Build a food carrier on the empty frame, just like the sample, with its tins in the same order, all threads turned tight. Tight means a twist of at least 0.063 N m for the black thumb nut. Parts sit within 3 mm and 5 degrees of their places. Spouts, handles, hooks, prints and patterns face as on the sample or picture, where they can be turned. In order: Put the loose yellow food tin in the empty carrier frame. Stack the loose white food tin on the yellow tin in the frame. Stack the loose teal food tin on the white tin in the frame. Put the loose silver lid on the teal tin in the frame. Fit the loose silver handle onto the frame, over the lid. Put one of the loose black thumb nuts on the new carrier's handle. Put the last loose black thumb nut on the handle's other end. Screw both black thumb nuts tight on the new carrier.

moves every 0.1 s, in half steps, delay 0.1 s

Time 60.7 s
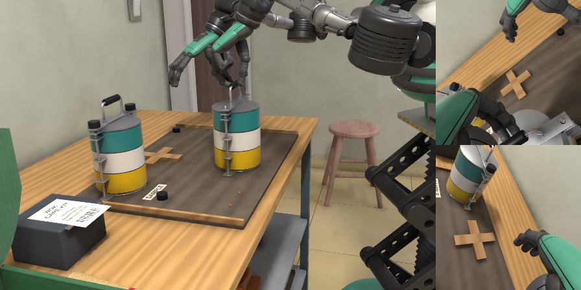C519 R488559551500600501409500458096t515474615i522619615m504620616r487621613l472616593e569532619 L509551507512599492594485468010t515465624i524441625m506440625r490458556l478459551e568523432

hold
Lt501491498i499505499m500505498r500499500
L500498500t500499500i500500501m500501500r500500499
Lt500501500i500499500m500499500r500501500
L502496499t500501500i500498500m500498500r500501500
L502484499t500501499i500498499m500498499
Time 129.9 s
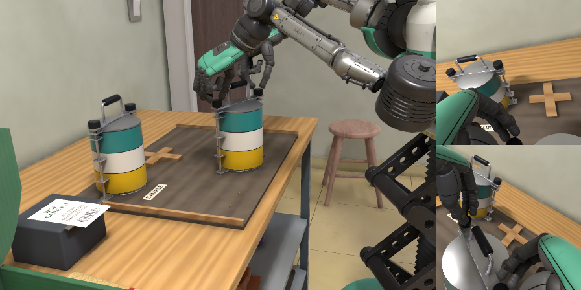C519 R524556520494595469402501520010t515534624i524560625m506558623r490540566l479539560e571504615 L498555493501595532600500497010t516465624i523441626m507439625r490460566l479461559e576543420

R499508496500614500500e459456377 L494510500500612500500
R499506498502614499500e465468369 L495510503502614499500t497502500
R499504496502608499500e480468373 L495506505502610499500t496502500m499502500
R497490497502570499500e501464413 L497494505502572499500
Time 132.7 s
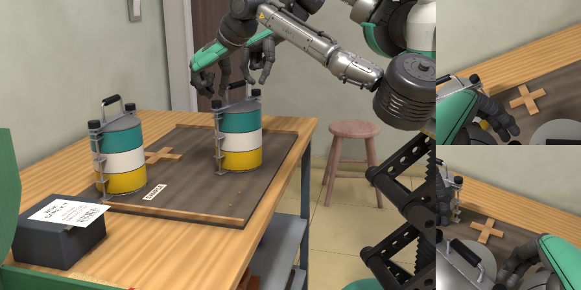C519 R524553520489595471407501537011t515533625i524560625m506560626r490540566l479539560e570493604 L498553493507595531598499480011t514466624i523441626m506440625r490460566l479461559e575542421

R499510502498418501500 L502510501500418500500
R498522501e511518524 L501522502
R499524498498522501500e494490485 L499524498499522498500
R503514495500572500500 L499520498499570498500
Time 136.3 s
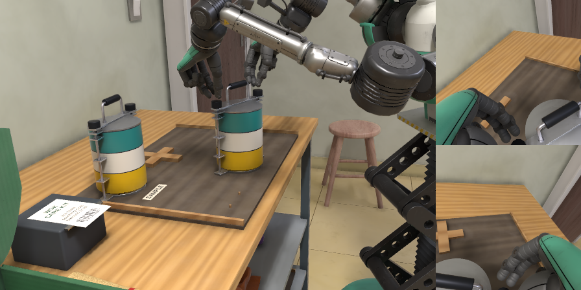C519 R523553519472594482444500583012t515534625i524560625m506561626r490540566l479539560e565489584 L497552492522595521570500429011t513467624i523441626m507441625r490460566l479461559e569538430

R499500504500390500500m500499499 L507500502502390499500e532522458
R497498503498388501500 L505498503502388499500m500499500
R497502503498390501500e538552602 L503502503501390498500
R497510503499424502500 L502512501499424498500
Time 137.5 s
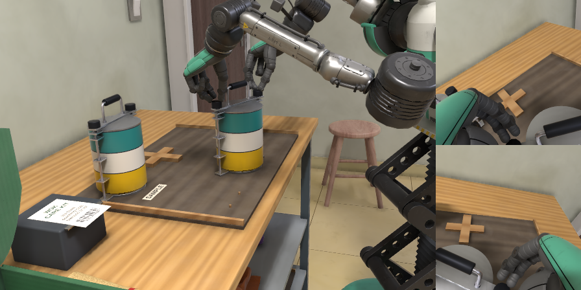C519 R523556519474594479437500578011t515534624i524560625m506560625r490540566l479539560e566492593 L497555492520595524576500435011t517467624i523441626m506441624r490460566l479461559e573542424

R497486497502558499500m500500501e499484434 L499490504502560499500t497499500m500498502
R498476499500520500500e516472473 L499478502
R502478501e514478492 Lt497499500
Rm500500499 L505490503t500499500m500500499
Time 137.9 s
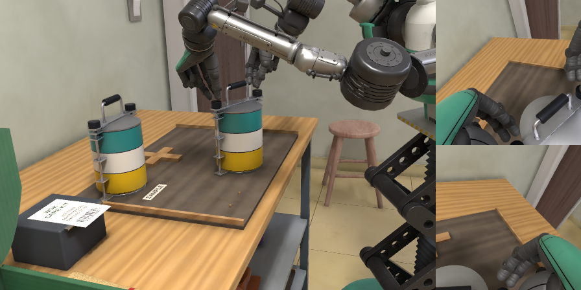C519 R522553519468594490468500595012t515533625i524560625m506560626r490540566l479539560e565488578 L497553492528595515548500412011t514466625i523441626m506439626r490460566l479461559e566537436

Lt501500500m500501499
hold
R498502499500488500500 L499500498500488500500
R499502498500450500500 L500500494500448500500
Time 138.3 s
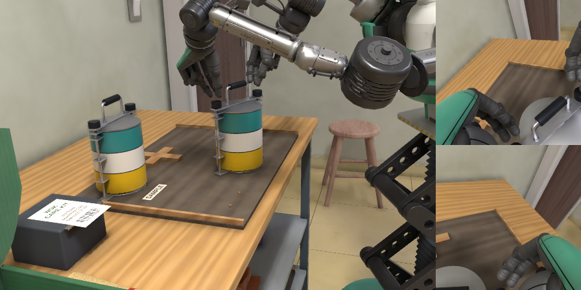C519 R523553519468594490468499595011t515533625i524560625m506560625r490540566l479539560e566487578 L497552493528595515549500413010t515466625i523441626m506440625r490460566l479461559e566537436

R503500495500414500500e517500585 L503500489500412500500
R503498497500396500500 L508500492500396500500
R501498502500390500500e528526621 L510500497500392500500e538516448
R497498505500388500500 L506502500500390500500e518516481
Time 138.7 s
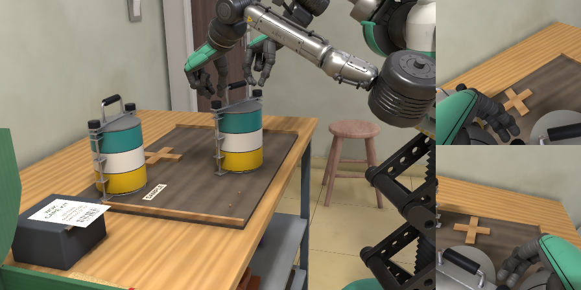C519 R523553518481595474419500558011t515533625i524560625m506560625r490540566l479539560e568488593 L498553491513595528591500458010t515466625i523441626m506440625r490460566l479461559e574541422

R495500505500388500500 L503500503502390499500
R497510505498414501500 L502508501502414499500
R497522503496458501500 L502522501500456500500
R500524500498514501500e489516497 L500526500499512498500
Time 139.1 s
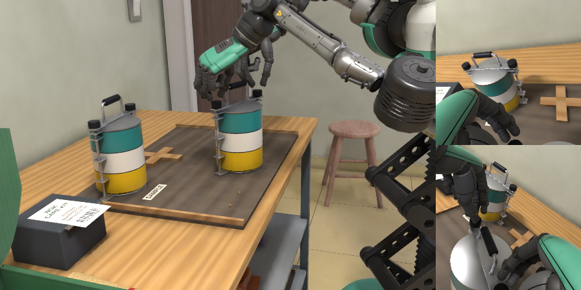C519 R524555518503595469400501493011t515533625i524560625m506560625r490540566l479539560e574498615 L497554492492595532597500524010t515466625i523441626m506440625r490460566l479461559e576543421

R503516497502568499500e470488450 L498518499499568496500
R505510495502602499500e459464410 L497512497499602498500
R501510496500614500500m500501502e456462383 L496510499500612500500
R497506497500614500500e461468372 L492508502500612500500
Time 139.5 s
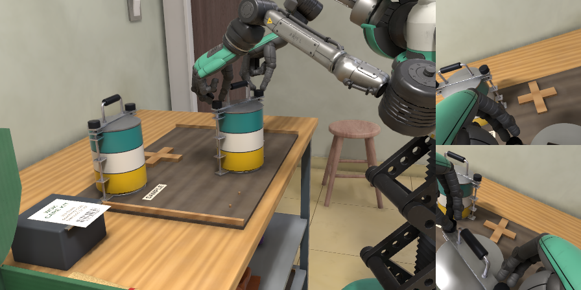C519 R524556518486595471409500542011t515534624i524560625m506560625r490540566l479539560e569497607 L498555492508595531597500475010t517465624i523441626m506439625r490460566l479461559e577545419

R497506497500616500500e470476367 L493508504500614500500t497502500
R497504497500606500500 L495504505500606500500t496502500
R497490497502566501500e493492427 L497490505502568499500
R498478499502516499500e511478478 L499480504502516499500t496501500
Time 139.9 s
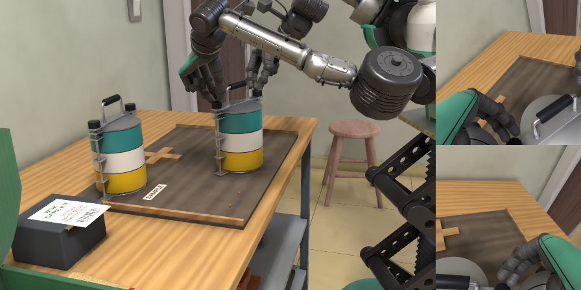C519 R523556519469594488463500593011t514534624i524560625m506560626r490540566l479539560e563492582 L498555492526595516554499416011t516466624i523441626m506440625r490460566l479461559e569541432

R500478500500458500500e521476540 L502480499500456500500t499500500
R502488501500412500500e522494589 L507488494500412500500t501499500
R503496503501392502500e526512619 L509496495502392499500
R501498504500386500500 L506500500502388499500e536526455
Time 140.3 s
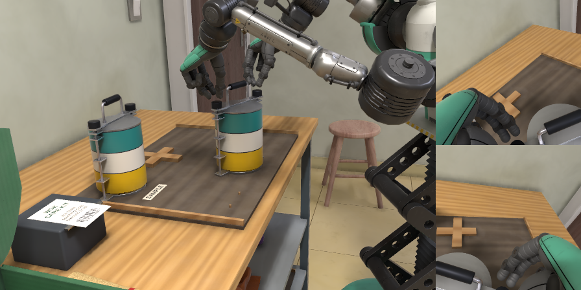C519 R523553518476595478431500572011t515534625i524560625m506560626r490540566l479539560e566489588 L497552491518595525582499442011t514466624i523441626m506440625r490460566l479461559e571541426

R497500505500386500500 L505502503502388499500t501500500
R495500503498390501500e534554603 L503502503500390500500
R497508503498420501500 L502508501500418500500
R499522502498462501500 L502520501500462500500
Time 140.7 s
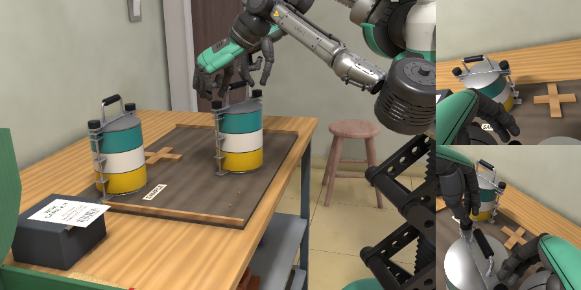C519 R524554518500595469400501501011t515534625i524560625m506560626r490540566l479539560e573497612 L497553492494595532599500517011t515466624i523441626m506440625r490460566l479461559e576544420

R502526499500518500500e484522494 L500526500499520498500
R503516495500574500500 L498516499499574498500
R503512495499606498500m500501501 L498512499499604498500
R501512496499616498500 L494510500499614498500
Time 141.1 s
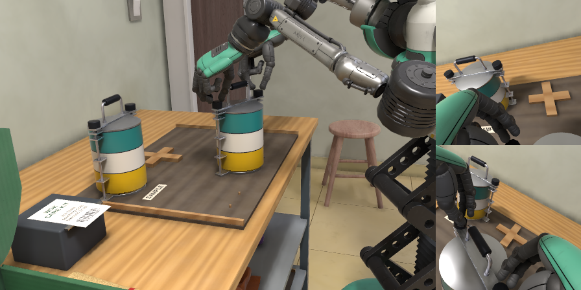C519 R524556518491595469403500525010t515534625i524560625m506558624r490540566l479539560e571500612 L498555492502595532600500493010t516466624i523441626m506441624r490460566l479461559e577545420

R501510496501618498500e461464363 L492510502499616498500t498500500
R499506496502618499500m500502501e473468362 L493508504500618500500m500499501
R497500497502600501500e489474383 L495502505502600501500t495500500
R498486499501558502500e508468431 L497486505502558501500
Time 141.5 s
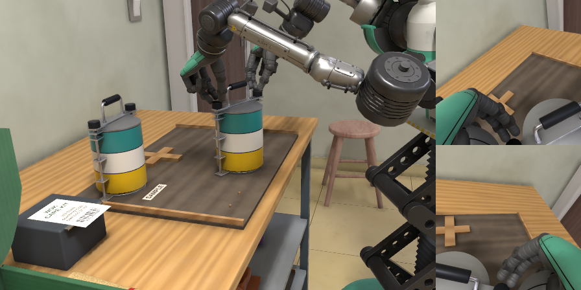C519 R523556519470594485453500588011t515534624i524560625m506560626r490540566l479539560e563493587 L498555492525595518562499422011t518466624i523441626m506440625r490460566l479461559e571543429

R498476501e517468471 L499478502t495499500
R501480502500504500500m500499500e512480491 L503480503t496499500
Rm500499499 L505492503t500499500m500501500
Lt502500500
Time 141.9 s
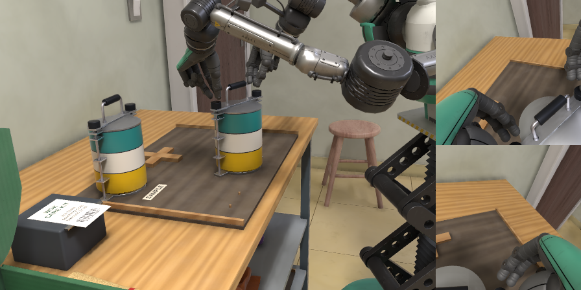C519 R523553519468594490468499595012t515534625i524560625m507561626r490540566l479539560e565488578 L498553492527595515550500413011t512466625i523441626m506440626r490460566l479461559e567539435

hold
R499500498500482500500 L497500497499484498500
R500498494500440500500 L499498490499440498500
R500496494500402500500e520502596 L503498487501402498500
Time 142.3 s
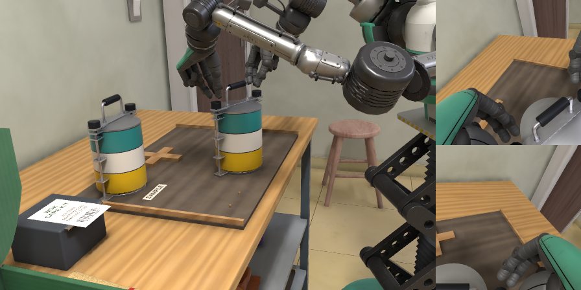C519 R522553518469594487458499591011t515534625i524560625m506560625r490540566l479539560e566488579 L497552491526595517558499418010t515466624i523441626m506440626r490460566l479461559e567539435

R501496498500386500500 L506500492502386499500
R501498504500384500500e530534629 L508500498500386500500e533526460
R498500507500388500500 L507500502500390500500e512520493
R495502505498394501500 L503502503502394499500
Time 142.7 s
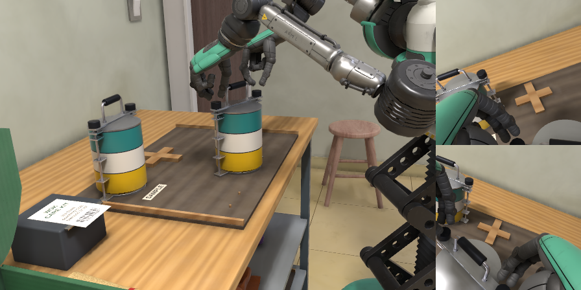C519 R524553517490595470405500532011t515534625i524560625m507560625r490540566l479539560e570491602 L498553490505595531599499486010t515466624i523441626m506441626r490460566l479461559e576545421

R497512503498428501500 L502514501501428498500
R498526501 L502526501499472498500
R501524498500532500500e481512484 L500524500499532498500
R503514497499582498500e465488441 L498518499499582498500
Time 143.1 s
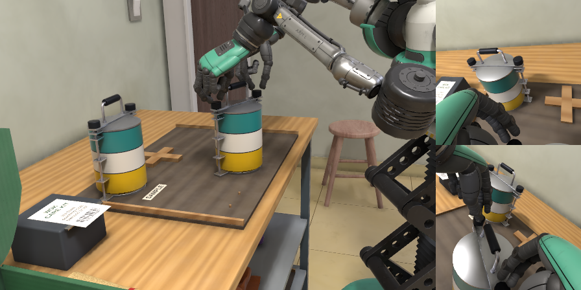C519 R523556517503595469400500493011t515534625i524560625m506558624r490540566l479539560e573500615 L497555491492595532597500524010t515466625i523441626m506441625r490460566l479461559e576546422

R503510495499610498500m500502502e457466402 L496510499499608498500
R501510496500616500500m500502503e457464377 L494510500500616500500
R501510496502618499500m500503503e466466364 L492508502500618500500t497501500
R499508498500618500500e473480362 L495508503500618500500
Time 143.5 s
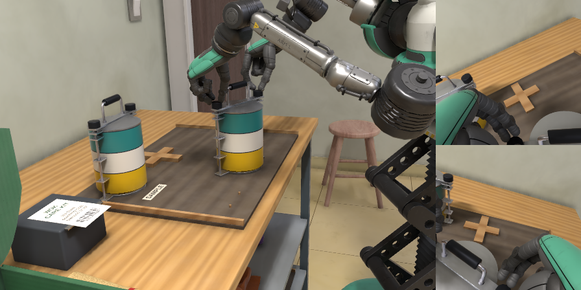C519 R523556518478594475424499565011t515534625i524560625m507560625r490540566l479539560e566495598 L497556491516595527587499450010t518465624i523441626m506440626r490460566l479461559e575546422

R499498498500592500500e483494399 L497498505502592501500t495502500
R498484499500548500500e501486450 L499482504502548501500
R498478501e509482479 L501476502t495502500
R502482499m500499500e509484495 Lt499501500
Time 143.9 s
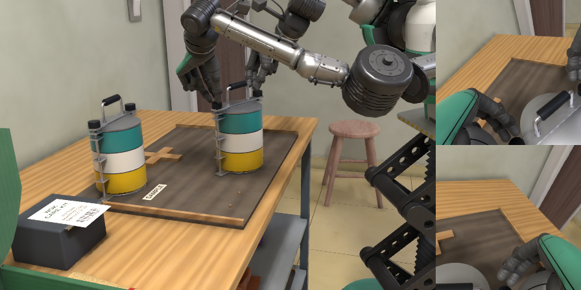C519 R522554518468594489466499594012t515534625i524560625m506561626r490540566l479539560e563491579 L497554491527595515551499414011t514466624i523441626m506440626r490460566l479461559e567540435

Rm500499499e503494497 Lt501500500
hold
Lt502499500
hold
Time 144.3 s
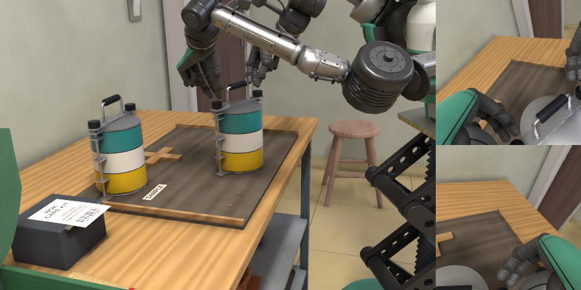C519 R522553518468594489467499594011t515533625i524560625m506560625r490540566l479539560e564489578 L497552491527595515550500414011t514467624i523441626m506440626r490460566l479461559e567539436

R502500501500492500500t500498500i500502500m500503500 L500498500500494500500t501502500i500497499m500497499
R506500500502458499500t500492500i500508500m500508500 L503502497499458498500t500508500i500491499m500492499
R508502500502420499500t500491500i500509500m500509500 L505506495499418498500t500509500i500490500m500491500
R506502500500400500500e521512608 L507504496500400500500
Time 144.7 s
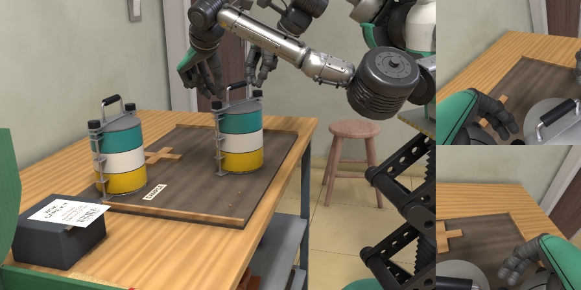C519 R523553518471594484448499585020t515529625i524565625m506565625r490540566l479539560e565489581 L497553490524595520567499426020t515471624i523436625m506436625r490460566l479461559e568541432

R502500501499394498500 L508500500502396499500
R499498504499394498500e534534617 L509498502502396499500
R495500505498402501500 L505498503500404500500
R497502503498438501500 L502502501500438500500
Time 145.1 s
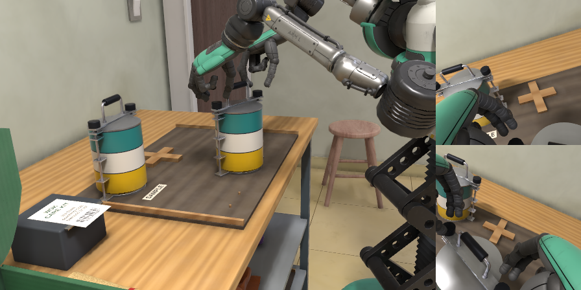C519 R524554517492595470403500526030t515525625i524569625m506569625r490540566l479539560e570494605 L498553490503595532600499492029t515475624i523431625m506431625r490460566l479461559e577545420

R499508502 L500508500
R499512498 L499512498
R499516496 L499514498
R500516500 L502516499500500500500
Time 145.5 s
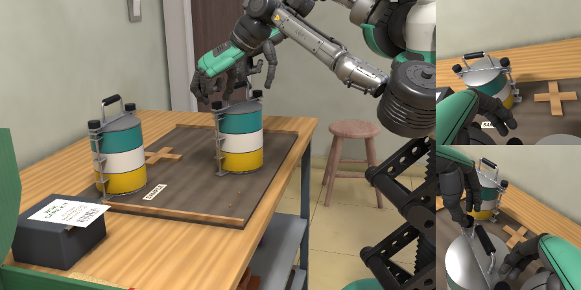C519 R524556517498595469400501508030t515524625i524569625m506569625r490540566l479539560e572498612 L498555490497595532599499510029t515475624i523431625m506431625r490460566l479461559e577545420

R501514502 L502516501
R501510502
L500502500
hold
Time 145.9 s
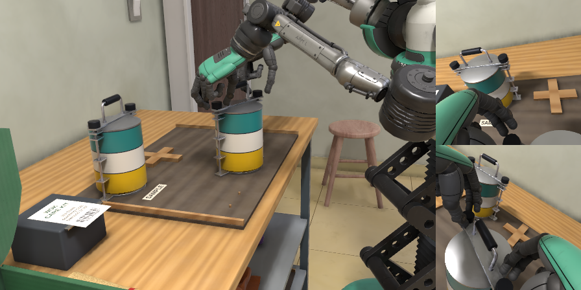C519 R524559517498595469400501508030t515524625i524569625m506569625r490540566l479539560e571500612 L498558491497595532599499510029t515475624i523431625m506431625r490460566l479461559e578546419

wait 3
Rt500507500i500495500m500495500 Lt500495500i500506500m500505500
Ri500489500m500490500 Li500511500
Ri500493500m500495500 Lt500495500i500505500m500505500
Ri500495500m499500500 Lt500501500i500505500m500505500
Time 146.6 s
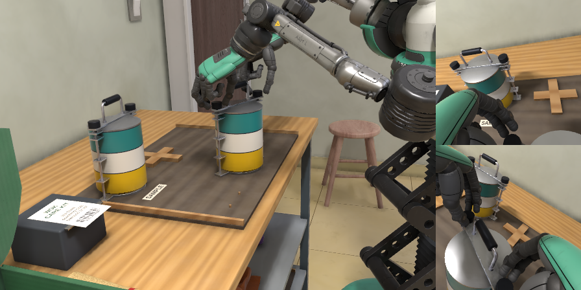C519 R524559517498595469400501508021t515529625i524565625m507565625r490540566l479539560e571500612 L498558490497595532599499510023t515473624i524436626m506435625r490460566l479461559e578546419

Rt501507498i499499499m500497498 Lt500499500i500502500m500501500
Rt501516495i499494498m500493497r500500497l500500498 Lt501491497i499506498m500504498r500500498l500500499
Rt502518494i499493497m500491497l501500497 Lt502481495i499509497m500507497r500500497l500500497
Rt501516495r500500497 Lt502476492i498511496m499510495
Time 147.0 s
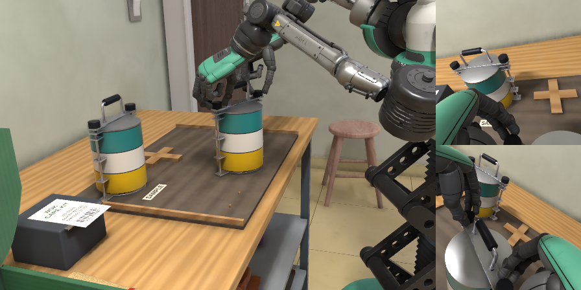C519 R524559517498595469400501508017t515531624i524562625m507564625r490540565l479539559e571500612 L498558490497595532599499510018t515472624i524440625m506438625r490460566l479461559e578546419

R502498499500520500500i498493498m499491497r500500497l501501497 L500500500500520500500t502478493m499509496r500500497l501499497
R501498498498556501500r500500497e482472447 L498500499500558500500t502478493i498512496m499510496r500500497l501499498
R503498495499562502500r500500497l500500498 L495498497501564502500l501499498
R501498496501536502500t501517495i499492498r500500497l500500498 L497498497501536502500r500500497l500500498
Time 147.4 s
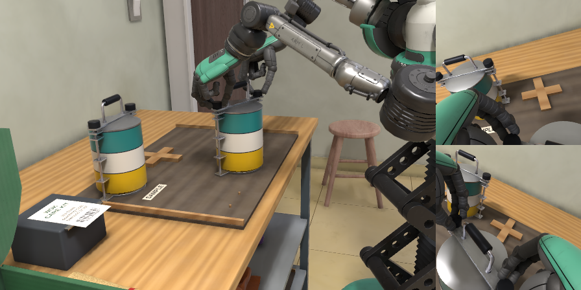C519 R524558517490595469405500532017t515531624i523562625m506564625r490540561l479540555e570497608 L498558491506595531599499484016t515470624i524440625m506438625r490460562l479460555e578546419

Rt501516495i499493498l500500498
Rr500501497l500501498 Lt502478492r500499497l500500498
Rl500501498
hold
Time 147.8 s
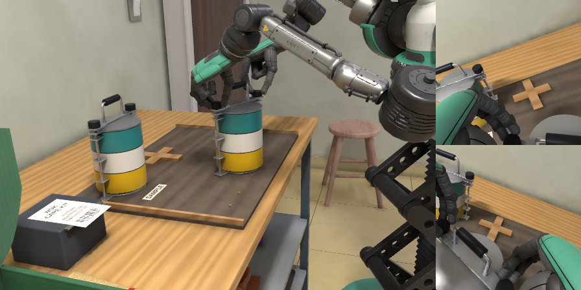C519 R524558517486595471409499541016t515531624i523562625m506564625r490541558l479540553e568495603 L498558490508595531597500475016t515470624i524440625m506438625r490459559l479460553e578547419

Lr500499498l500499498
R502498499r499501499l500501499 L502500499
hold
Lr500499499
Rr500502499 L502498499
hold
R502498499500506500500 L502498499500506500500
R504498499500540500500e488484456 L500500500500538500500
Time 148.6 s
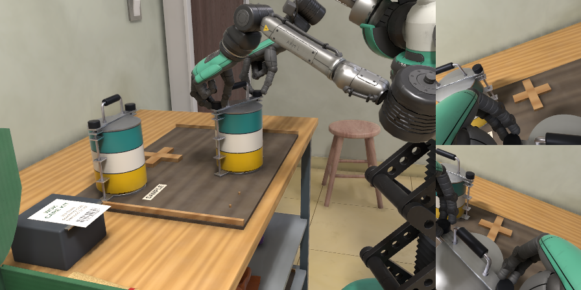C519 R524558517486595471409499541016t514531624i523562625m506564625r490543556l478542551e568495603 L498558490508595531597500475016t515470624i524440626m506438625r490458556l478459551e578547419

R503500497500576500500 L496500501500574500500
R502500493500592500500m500490496e476482395 L494500502500592500500
R503500495500590500500t502519494i499492497m500489496 L494498502502590499500
R502500499500558500500t503521492i499491496m500488495 L499498502502558499500
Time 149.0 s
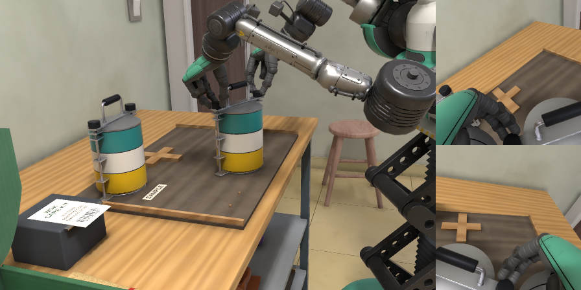C519 R524558517472594481442499582016t514531624i523561625m506564625r490543556l478542551e564492588 L498558490523595522572499430016t515470624i524440626m506438625r490458556l478459551e573545425

Rt503522492i499491497 L501498502501522502500
Rt503516495i499495498m500491496 L502498501
R502498501t503517495m499490496 Li497513495r499499500
Rt504519494i498493498m499489496
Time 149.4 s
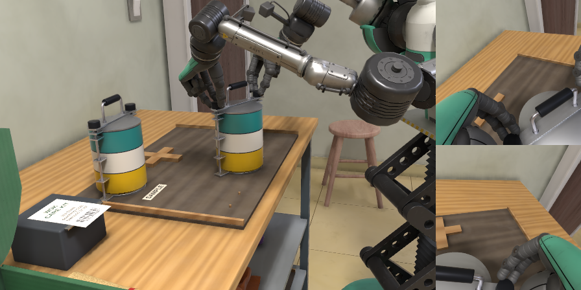C519 R523558517469594486457499590016t514531624i524561625m507564625r490543556l478542551e563492580 L498558490526595518558500419016t515470624i524440626m506438625r490458556l478459551e569543431

Rt503515495i499494498m499491496 Lt501484495i498510497m500507497
R500498500500502500500t501505499i500498500m500497499 Lt500494499i500503499m500502499r501500500
R500500500500504500500t500499500i500501500m501500500 L500498500500502500500t500501500i500499500m500499500r501501500
R500500500500504500500t500499500m501501500 L500498500500504500500t500501500i500499500m500499500
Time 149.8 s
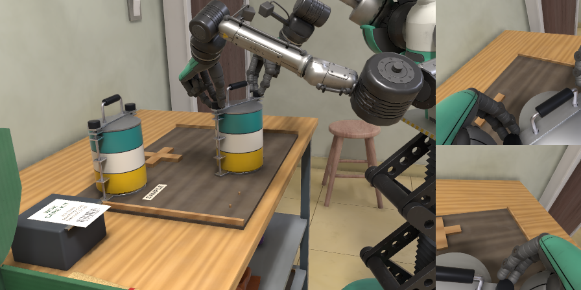C519 R523558517469594487458499591017t513530624i524561625m506565626r490543556l478542551e563492580 L498558490526595518558500419017t515471624i524439626m506438625r490457556l478459551e569543431

R502498499500504500500t500499500i500502500m500502500 L500500500500504500500t500501500i500498500m500498500
Rt500498500i500503500m500503500 L500500500500504500500t500502500i500498500m500498500
R500500500500496500500t501495500i500506500m500505500r500499501l500499501 L500498500500496500500t500505500i500493500m500495500r500500501l500501501
R501500502500460500500m500503500r500499502 L501498498500458500500r499500503l501503503
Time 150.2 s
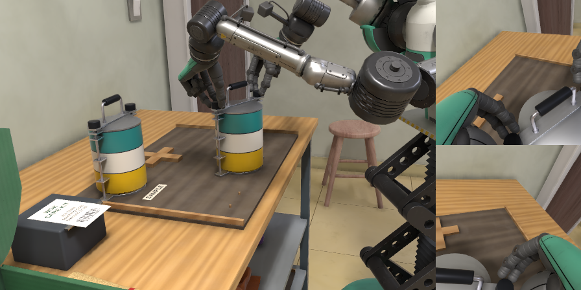C519 R524558517469594487459499591023t513528624i524564625m506568626r490543556l478542551e562492579 L498558490526595518556500417022t515473624i524436626m506435625r491458556l478459551e569543432

R501500504500420500500m500501500r500498506l501498505e519498586 L503500497500420500500t500502500r499501504l500502505
R501496504500402500500t501499500r500499504l501499503 L508500498500404500500r500502507
R501496504500402500500i500501500r500499507l501499506e530520610 L508498500500404500500i499500499m501499500r500501505l500500502
R499498504500404500500r500499505 L506500500499404498500r500501505l500499503
